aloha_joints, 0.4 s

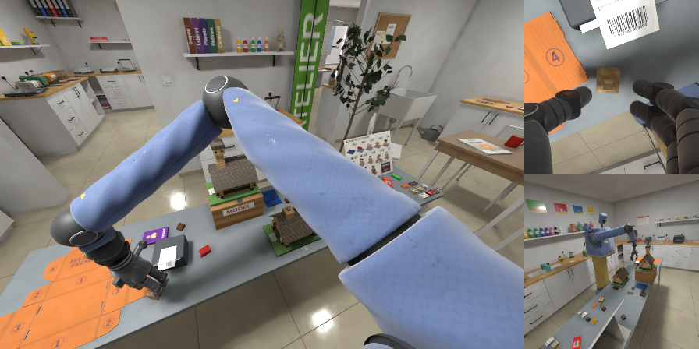R joints 103 -17 -113 103 -62 7 -41, 471 310 89, -1 -3 -100, -33 -94 3, 49, tips 0 -36 176, 15 35 178, -15 35 178. Torso joints 679. Base. Camera 141 -19 769, 77 -18 -61, -22 -97 0
[1.801, -0.293, -1.978, 1.806, -1.085, 0.127, -0.723, 0.32, 0.000, -0.036, 0.176, 0.015, 0.035, 0.178, -0.015, 0.035, 0.178, 0.679, 0.000, 0.000, 0.000]

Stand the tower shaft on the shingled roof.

[1.796, -0.292, -1.984, 1.804, -1.080, 0.122, -0.734, 0.32, 0.000, -0.036, 0.176, 0.015, 0.035, 0.178, -0.015, 0.035, 0.178, 0.679, 0.000, 0.000, 0.000]
